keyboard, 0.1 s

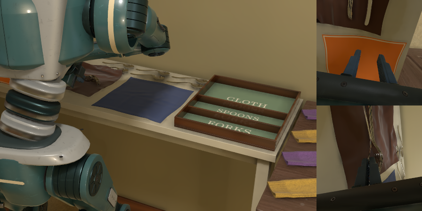R -258 679 1490, 21 67 72, 30 -74 60, 4. L -440 627 1600, -1 100 -1, -57 -1 -82, 36. Base. Camera 719, 0 46 89, 100 -1 0

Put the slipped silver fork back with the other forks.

R> f4 l1
